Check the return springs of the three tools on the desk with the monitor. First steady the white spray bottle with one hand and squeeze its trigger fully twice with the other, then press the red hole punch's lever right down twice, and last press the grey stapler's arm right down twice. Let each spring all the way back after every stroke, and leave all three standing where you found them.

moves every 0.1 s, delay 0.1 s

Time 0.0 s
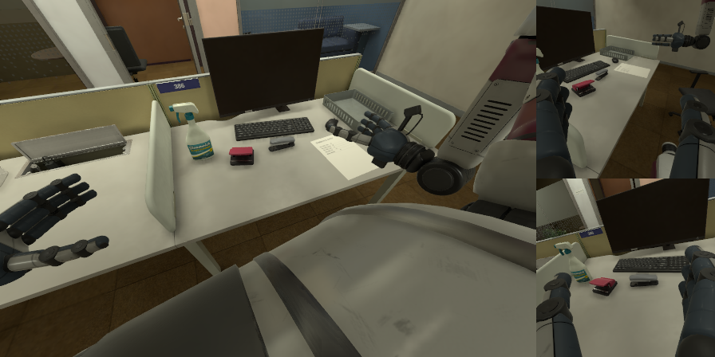C550 R559570360447507584584518552126t500425645i523574647m500574647r477574647e588487320 L424567288572507569569497428126t500576645i523426647m500426647r477426647e367534176

hold
Li500498499r500498499
Li500490495r500490495
Li500486493r500486493
Li500480489r500480489
Li500485491r500485491
Li500487491r500487491
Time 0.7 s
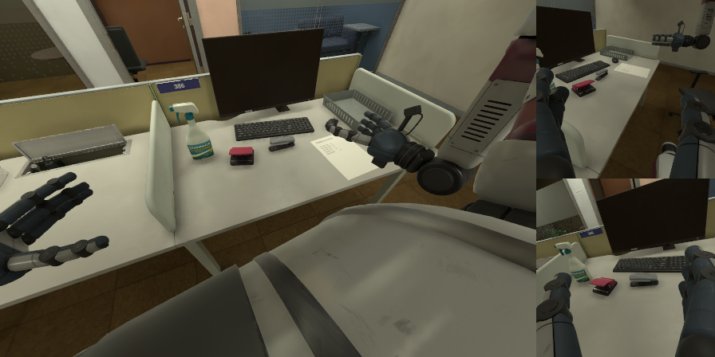C550 R559570360446507584584518552126t500425645i523574647m500574647r477574647e589487320 L424567288572507569569497428126t500576645i523412640m500426647r477412640e367534176

Li500491492r500491492
hold
Lt500499500m500501500
R493503503500498499500 L500501507499498500500t500491500m500509500
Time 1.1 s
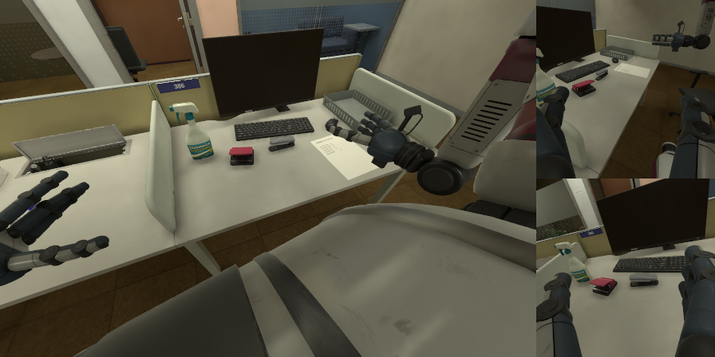C550 R559570360446507584584518552126t500425645i523574647m500574647r477574647e589487320 L424567288572507569569497428126t500576645i523399630m500426647r477399630e367534176

R483507507501494499500 L501502518498494501500t500488500m500512500
R471512512501489498500 L502504531496489501500t500489500m500511500
R461516516501484497500 L503506543494485502500t500496500m500501500
R464513514501486497500 L503506538494487502500t500491502i500501501m500516502r500501501
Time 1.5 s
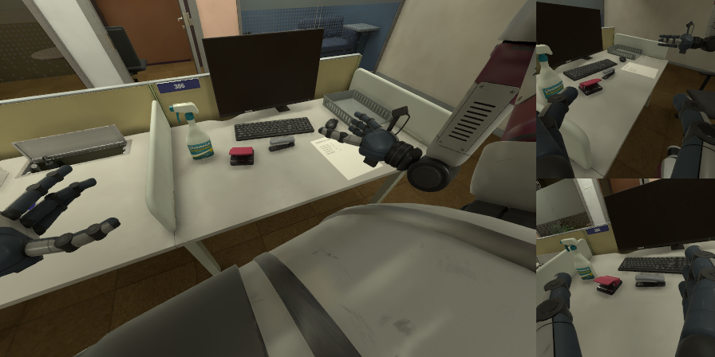C549 R552573363440507579579517559126t500425645i523574647m500574647r477574647e587490322 L424568296566510575575496434110t500565645i523398629m500437647r477398629e365531182

R478508509500492498500 L502504522496492501500t500501500i500499500m500503500r500499500
R489503504500495498500 L501501510498495500500t500499499
R492502502500496499500 L500500507499496500500t500499498
R492504503500497499500 L499501509499497500500t500491501i500503503m500515500r500503503
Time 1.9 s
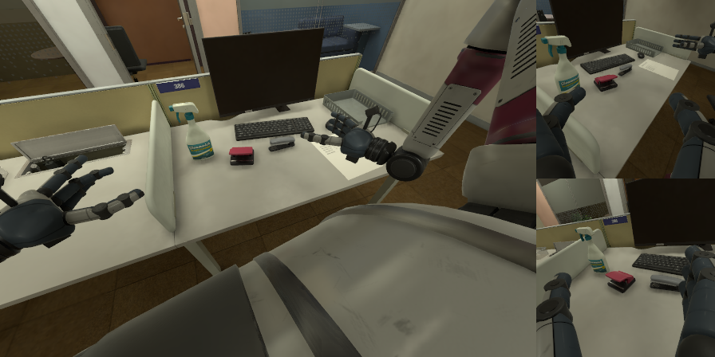C549 R541577367429508570570513570126t500425645i523574647m500574647r477574647e584493326 L425570307555516582583493445101t500563646i523396628m500444648r477396628e363534191

R492504504500497499500 L500502509499497500500t500478501i500505505m500535498r500505505e499507506
R492503504500497499500 L503501510499497501500t500500499i500501500m500497499r500501500e500516507
R492503503500497499500e497501503 L504501510499498501500i500499499m500485499r500499499e500530502
R492503503501497499500e496503504 L500502508499497500500e502536498
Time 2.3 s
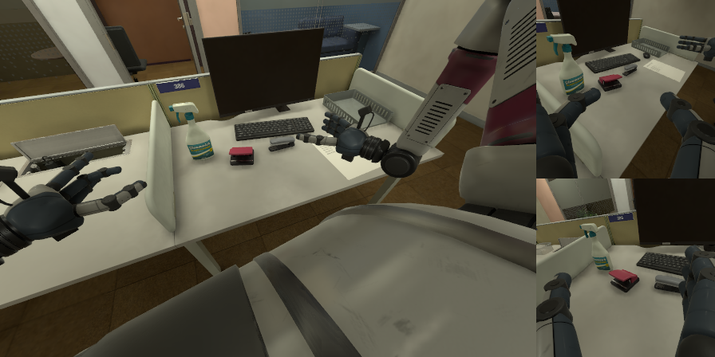C550 R537579368426509566567513573126t500425645i523574647m500574647r477574647e582494328 L425570312551518584586493449069t500550646i523400632m500463647r477400632e363538193

R492503503501497500500 L498501506499497500500e503532497
R492503503500497500500 L499500507499497500500t500502500e503525501
R490504504500496499500 L500501511499496500500e503524506
R476509510501491498500 L500504526497491501500
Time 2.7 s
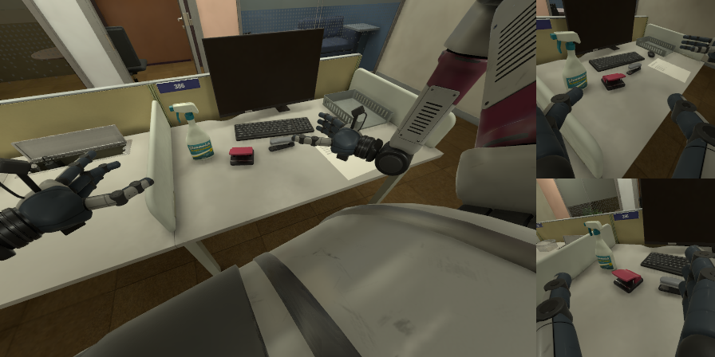C549 R533580369423509563564512576126t500425645i523574647m500574647r477574647e580495329 L426571315548520585587492452100t500560645i523397629m500442647r477397629e364551194

R461515516501485497500 L502506541494486502500
R453519520501482496500 L501506552493482502500
R451518521501482496500 L502505554493481502500
R451518519501482496500 L504506552493482502500
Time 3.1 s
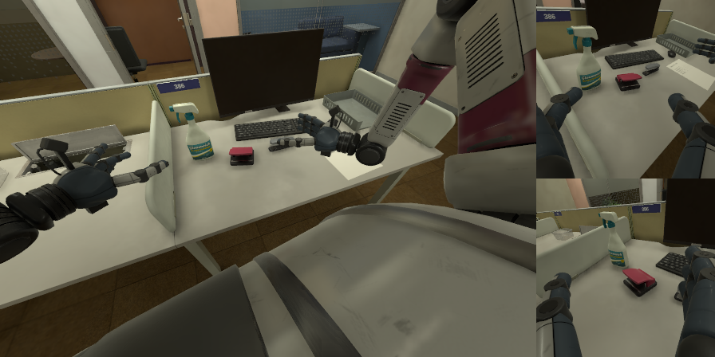C550 R519586375413512547548508587126t500425645i523574647m500574647r477574647e572501335 L426574330532528591595491469102t500561645i523398629m500441647r477398629e368568209

R451518519502482495500 L505506552493482502500e528521565
R451519520502482495500 L505507553493482502500e533515565
R451518521501482496500 L505506553493482503500e536507564
R451518521501482496500 L506506553493482503500e539499562
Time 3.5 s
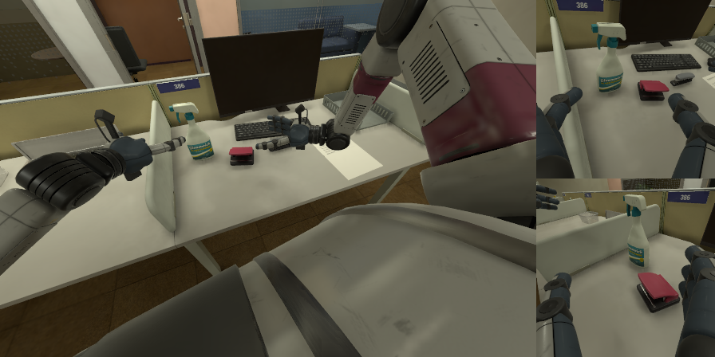C550 R497594383404516522523503597126t500425645i523574647m500574647r477574647e556510341 L426577353507538592600491495102t500561645i523398629m500441647r477398629e379577236

R451518521502482496500 L506507553492482503500e542493559
R451518520502482496500 L505506552492483503500e545488555
R453517519501483496500 L506505550493484503500
R460514516501486496500 L506504543495486503500
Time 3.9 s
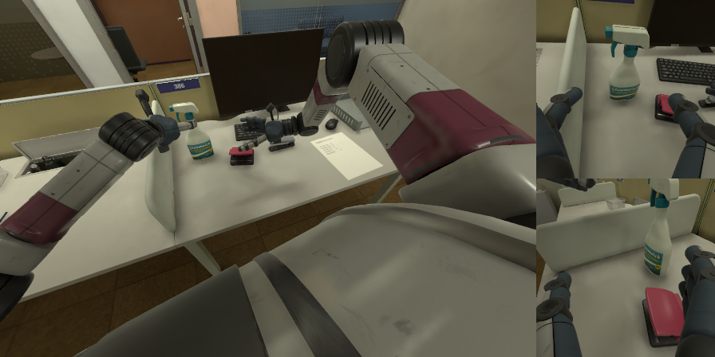C550 R476602391402522495496501600126t500425645i523574647m500574647r477574647e540528344 L427580375483548586597495522102t500561645i523398629m500441647r477398629e396575260

R468511512501490497500 L504502533496489502500
R481506507501494499500 L502500519497494502500
R493502502 L501499507499498501500
L501499501
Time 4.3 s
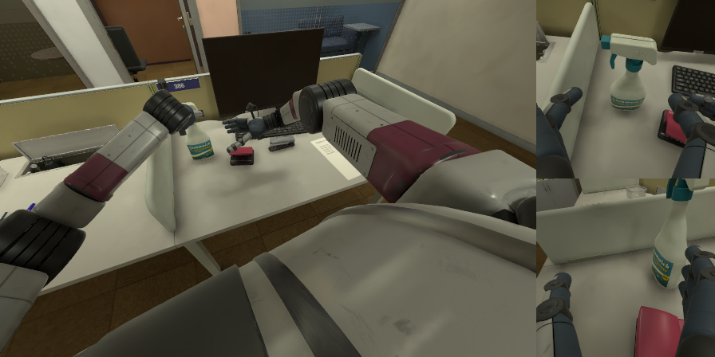C550 R463607396406526479478501598126t500425645i523574647m500574647r477574647e532549342 L428582389469553578593500537102t500561645i523398629m500441647r477398629e411569274

hold
hold
hold
L500498500
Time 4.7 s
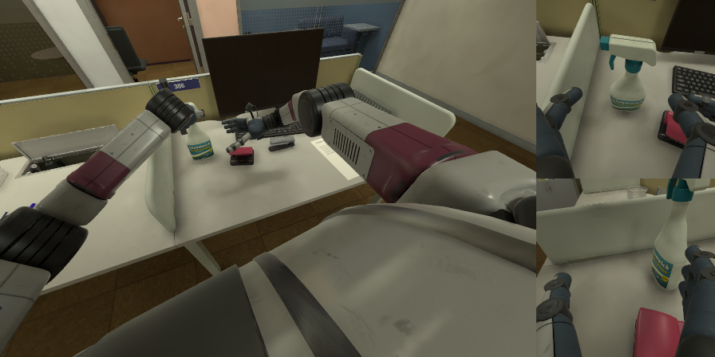C550 R462607396406526479479500598126t500425645i523574647m500574647r477574647e532550342 L428582389468553578593500538102t500561645i523398629m500441647r477398629e411568274

R500499500
Re498493503 Le499505502
Re497490505 L500499500e498509504
R500500501e496489506 Le496509505
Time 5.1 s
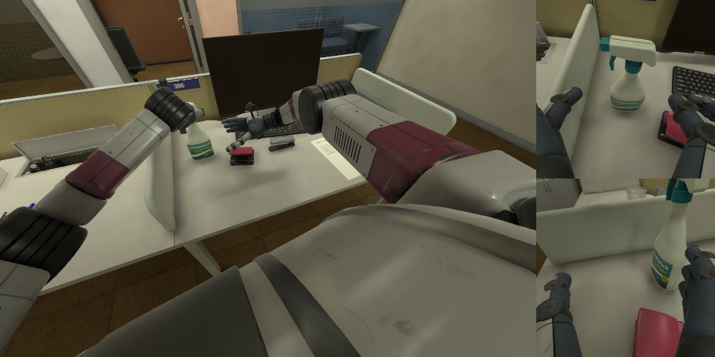C549 R463605395406526480479500598126t500425645i523574647m500574647r477574647e532547342 L428581388468553578593500538102t500561645i523398629m500441647r477398629e411567274

R500497501e496487506 Le495509506
Re496487507 L500498500e494511507
Re496487508 L500498500e494513509
Re496488508 Le493514510
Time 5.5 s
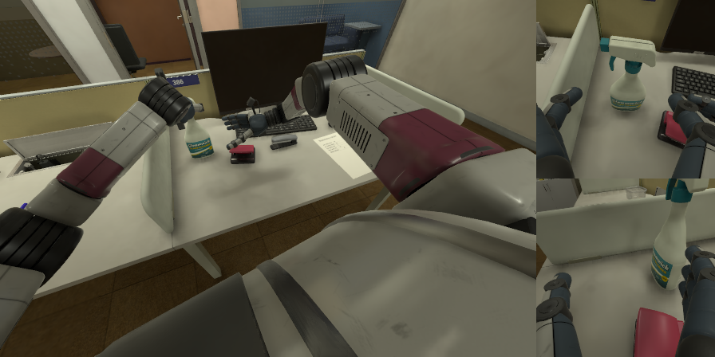C549 R465599391405526480479500598126t500425645i523574647m500574647r477574647e532536341 L431574385468553578593500538102t500561645i523398629m500441647r477398629e411566273

R500498500e496488508 L500498500501500501500e492515512
R500497500e496488508 Le492516513
Re496490507 Le493517514
Re497491507 Le493516515
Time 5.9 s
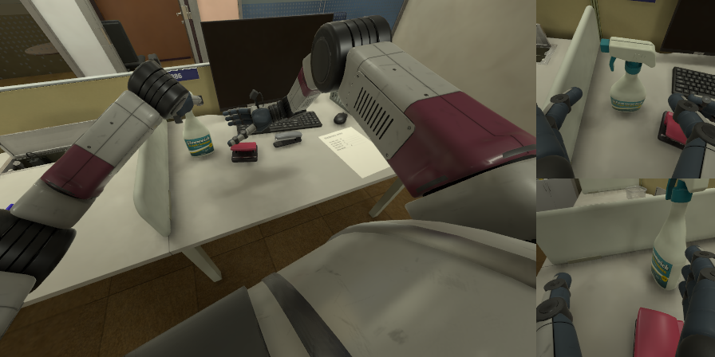C549 R469589385406526480479500598126t500425645i523574647m500574647r477574647e534522337 L434565378468553579593500538102t500561645i523398629m500441647r477398629e411564271

Re497492506 Le493516516
Re497493506 Le494516517
Re496495505 Le495516517
R500500500e497496504 L501500500e495515517
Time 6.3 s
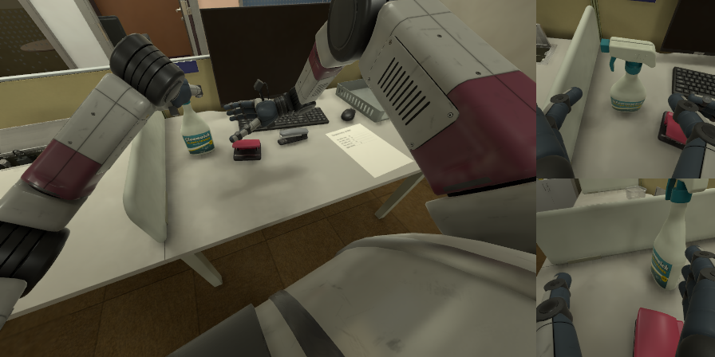C550 R473579376406526480479500598126t500425645i523574647m500574647r477574647e538509331 L439554369468553579593500538102t500561645i523398629m500441647r477398629e413561269

Re497497504 L501500500500500500500e496515518
R500501500e497498503 Le497514516
Re498499502 L500501500e498511514
Re498500501 L500500500e498509511
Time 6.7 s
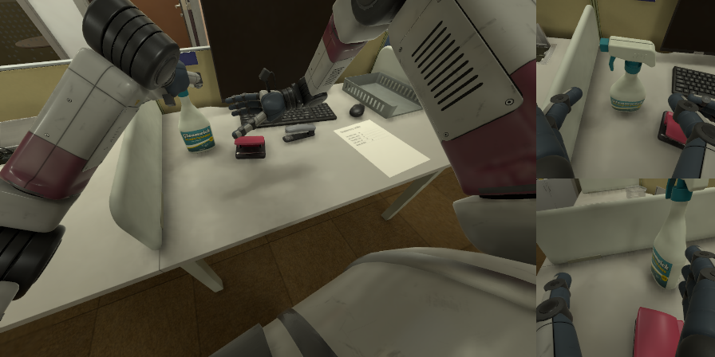C550 R477570368406526480479500598126t500425645i523574647m500574647r477574647e541497325 L443545361468553579593500537102t500561645i523398629m500441647r477398629e415558268

R500501500e498501501 L500501500e499508509
L499503501e499506507
R500503500 Le499504504
R500501500
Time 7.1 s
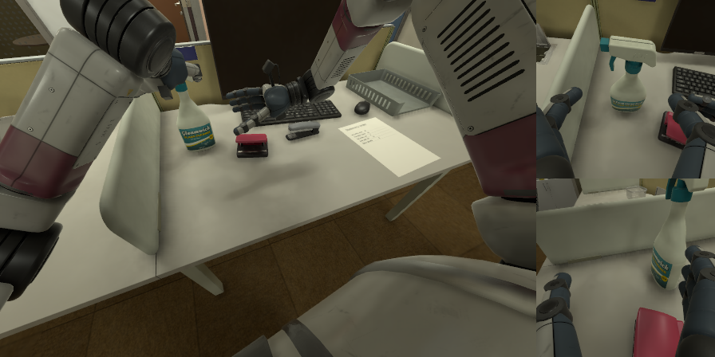C550 R480565364406526480479500598126t500425645i523574647m500574647r477574647e542492321 L445540357468553579593500538102t500561645i523398629m500441647r477398629e417556268

hold
hold
hold
hold
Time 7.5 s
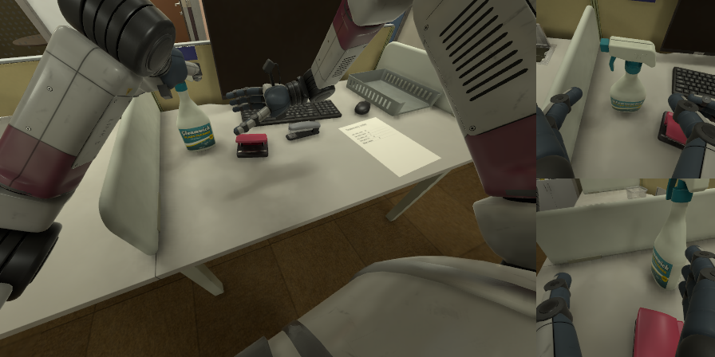C549 R480564364406526479479500598126t500425645i523574647m500574647r477574647e542492321 L445540357468552579593500538102t500561645i523398629m500441647r477398629e416556268

R493505506t500503500i500497500m500497500r500497500 L499502502
R485510515t500511500i500489500m500489500r500489500 L498504505e497495500
R476516524t500512500i500488500m500488500r500488500 L497507508499500500500e495493499
R470519530t500510499i500489499m500489499r500489499 L496507510e496494499
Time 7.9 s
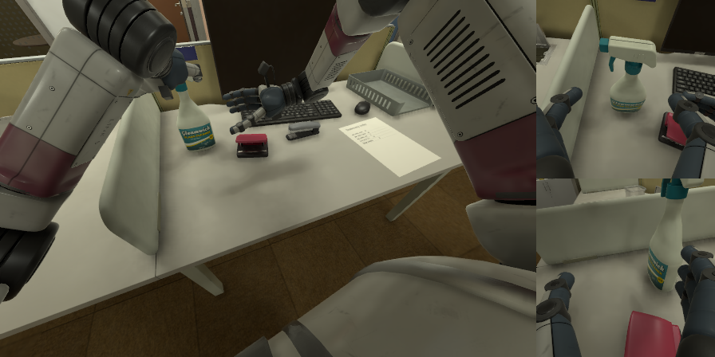C549 R475567368406526479479500598118t500431646i523566647m500566647r477566647e540496323 L445541359468553579593500538102t500561645i523398629m500441647r477398629e416555268

R468521532t500507499i500490499m500490499r500490499 L495508512e498498500
R466521532t500506500i500489500m500489500r500489500 L494511514
R463521527t500506500i500495500m500495500r500495500 L494511515
R461518518t500507500i500495500m500495500r500495500 L494509514500500499500
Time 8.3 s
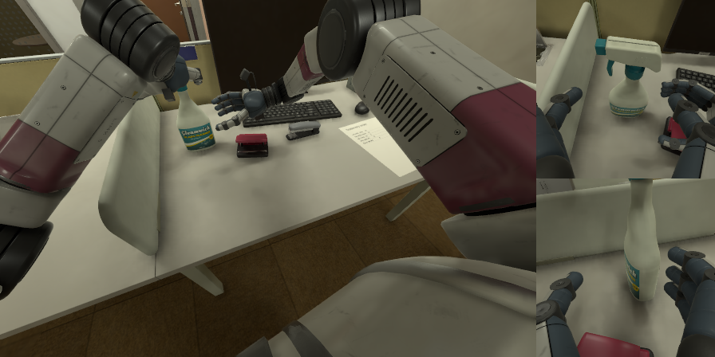C550 R461576381406526478478501598096t500440645i523553647m500553647r477553647e533514328 L443544364468553578593500538102t500561645i523398629m500441647r477398629e415554268

R461515506t500506500i500499500m500499500r500499500 L495508512
R462513498t500505501i500494500m500494500r500494500 L495509510
R469510495t500500499i500499500m500499500r500499500 L496507508
R477507495t500501500i500498500m500498500r500498500 L498504506
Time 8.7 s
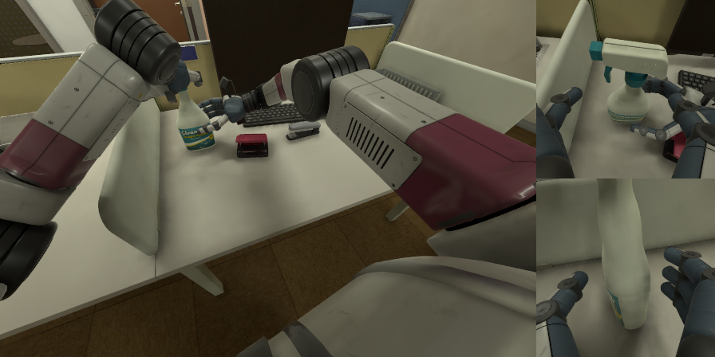C550 R445582383406526479478500598086t500446646i523550647m500550647r477550647e526531329 L441548369468554578593500538102t500561645i523398629m500441647r477398629e416554268

R488503498t500515499i500493500m500493500r500493500 L500502503
R496502499t500503500i500501500m500501500r500501500
hold
R500500500
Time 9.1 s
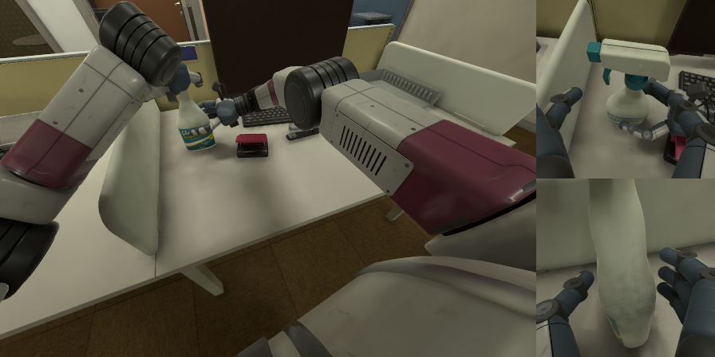C550 R440583382406526479479500598077t500452645i523547647m500547647r477547647e523535327 L440549370468553578593500538102t500561645i523398629m500441647r477398629e416554268

Rt500501500i500495500m500495500r500495500
Rt500510500i500488500m500488500r500488500
Ri500488500m500488500r500488500
Rt500510500i500488500m500488500r500488500
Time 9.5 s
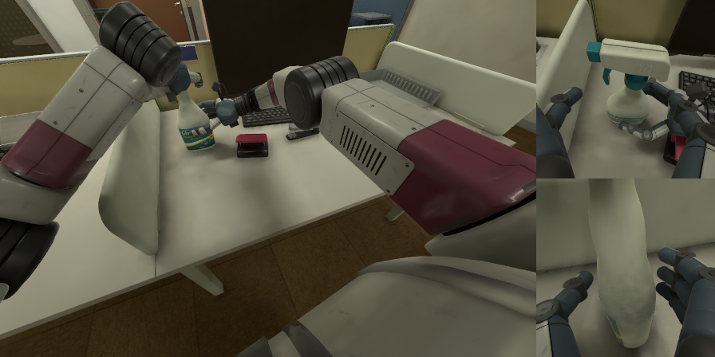C550 R441583382406526479479500598071t500454645i523542647m500542647r477542647e523535327 L440549370468553578593500538102t500561645i523398629m500441647r477398629e416554268

Ri500488500m500488500r500488500
Rt500507500i500488500m500488500r500488500
Rt500511499i500488500m500488500r500492500
Rt500502500i500500499m500499500r500499500
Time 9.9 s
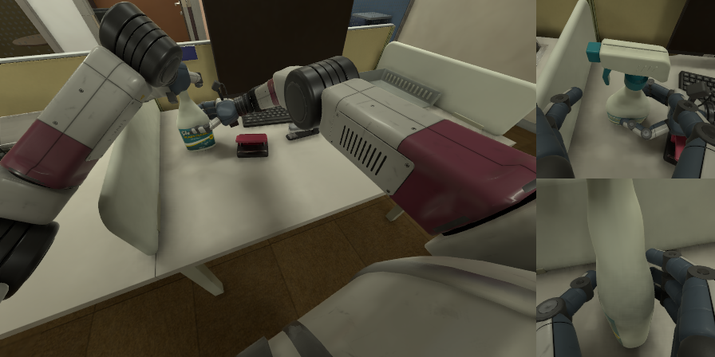C550 R441583382406526480479500598053t500460646i523529647m500531647r477532647e523534327 L440549370468553578593500538102t500561645i523398629m500441647r477398629e416554268

Rt500508498i500500499m500498499r500497499
Rt500514497i500497498m500495498r500494498
Rt500516497i500495499m500493498r500493498
Rt500516497i500494499m500492498r500491498
Ri500494499
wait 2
L496505508499501500500t500489500m500508500
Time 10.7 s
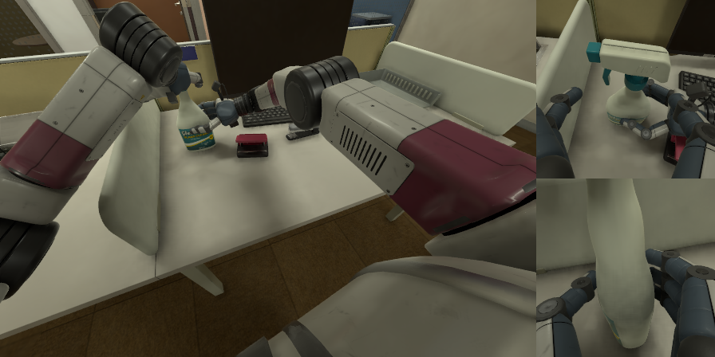C549 R441583382406526479479500598051t500462645i523528646m500531646r477532646e523534328 L440549370468553578593500538102t500561645i523398629m500441647r477398629e416554268

L493511515498502500500t500486500m500512500
L492513518498503499500m500512500
L493512517498503499500m500512500
L496507511m500512500
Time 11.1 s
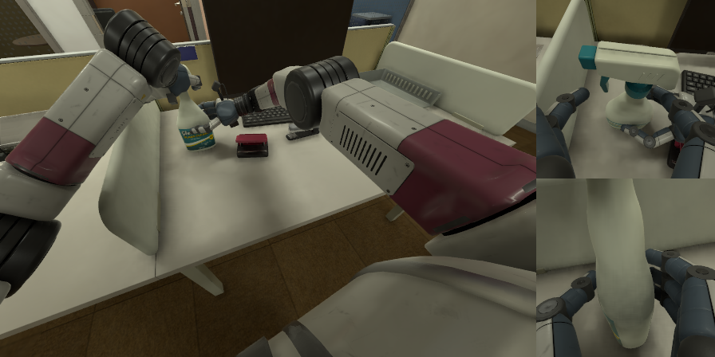C550 R441583382406526480479500598051t500462645i523528646m500531646r477532646e523534327 L438552375471555578594500535081t500550645i523398629m500451647r477398629e417554269

L499503504t500497500m500512500
L501500501t500494500m500512500
L502500501t500491500m500512500e504502501
L504500501t500491500m500499500e505502502
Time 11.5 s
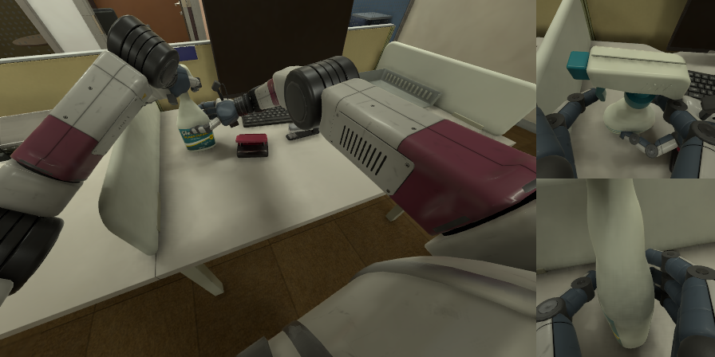C549 R441583382406526480479500598051t500462645i523528646m500531646r477532646e523534328 L437554378472556578594500534066t500546645i523398629m500463647r477398629e418554269

L505501501t500489500
L504501502t500489500
Lt500488500
Lt500498500m500502500
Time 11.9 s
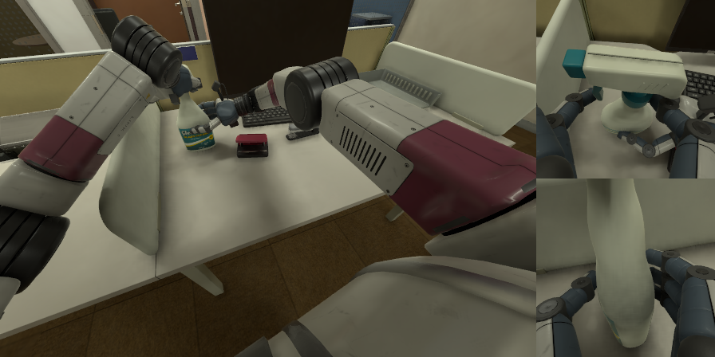C549 R441583382406526479479500598051t500462645i523528646m500531646r477532646e523535328 L438554379472556578594500534058t500536645i523398629m500459647r477398629e419554270

Lt500489497i500503502m500524496r500503502
L500500500t500478492i500506505m500545486r500506505
Lt500468486i500506505m500555476r500506505
Lt500469487i500506505m500544480r500506505
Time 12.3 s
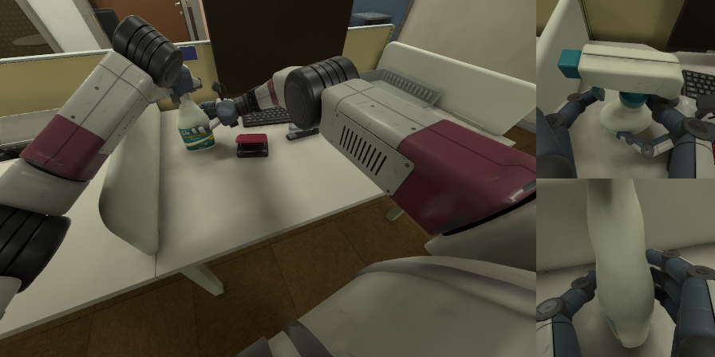C549 R440583382406526479479500598051t500462645i523528646m500531646r477532646e523535328 L439555379472556578594500534045t500530645i523400631m500468646r477400631e420554270

L500497499500500500500t500464484i500506505m500543478r500506505
Lt500473490i500504503m500534486r500504503
L499496498t500491498i500499499m500513497r500499499
L498497497t500503500i500496497m500501500r500496497
